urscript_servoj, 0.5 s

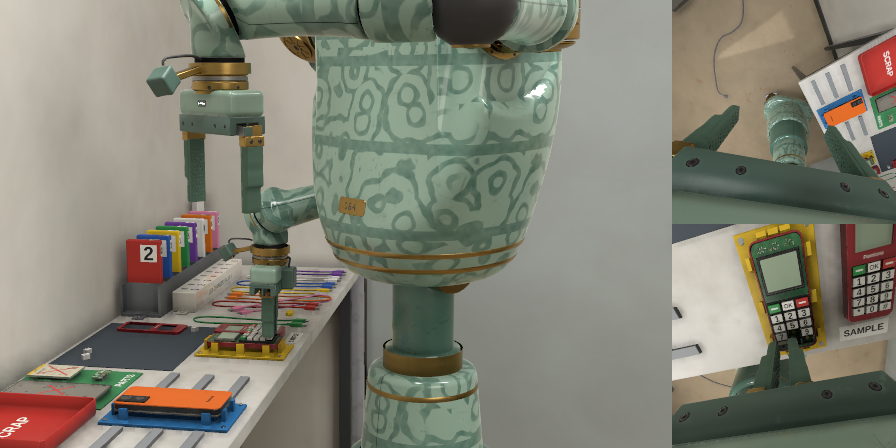R joints -44 -9 18 125 34 -92 55, 89 -302 48, 2 -1 -100, -74 -68 0, 12. L joints 90 34 -89 102 124 -109 103, 441 135 360, 0 0 -100, 0 -100 0, 110. Torso joints 499. Base. Camera 1001 1070 503, -60 -78 -16, -79 61 0
servoj([-0.7731, -0.1561, 0.3085, 2.1731, 0.5907, -1.6078, 0.9592]) # right
rq_move(226) # right
servoj([1.5684, 0.5887, -1.5602, 1.7754, 2.1581, -1.9088, 1.8016]) # left
rq_move(0) # left
set_torso([0.499])
set_base([0.000, 0.000, 0.0000])

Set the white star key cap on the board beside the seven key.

servoj([-0.7667, -0.1495, 0.3061, 2.1445, 0.5809, -1.5786, 0.9504]) # right
rq_move(234) # right
servoj([1.5688, 0.5867, -1.5605, 1.7736, 2.1587, -1.9094, 1.8020]) # left
set_base([0.000, 0.000, -0.0001])
